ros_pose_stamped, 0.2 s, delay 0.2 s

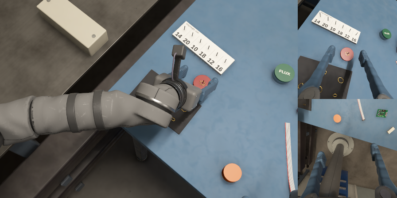R 400 -115 1088, 0 0 -100, 22 -98 0, 124. L 655 122 862, 68 -17 -72, -6 -98 18, 68. Camera 301 82 1653, 30 15 -94, 45 -89 0
right_pose: {position: {x: 0.3996, y: -0.1152, z: 1.0879}, orientation: {x: 0.994, y: 0.109, z: 0.000, w: 0.000}}
right_gripper: {position: 0.1240}
left_pose: {position: {x: 0.6548, y: 0.1222, z: 0.8617}, orientation: {x: 0.926, y: 0.004, z: 0.365, w: 0.096}}
left_gripper: {position: 0.0680}

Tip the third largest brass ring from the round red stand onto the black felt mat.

right_pose: {position: {x: 0.3996, y: -0.1151, z: 1.0878}, orientation: {x: 0.994, y: 0.109, z: 0.000, w: 0.000}}
left_pose: {position: {x: 0.6610, y: 0.1092, z: 0.8603}, orientation: {x: 0.920, y: -0.083, z: 0.382, w: 0.032}}
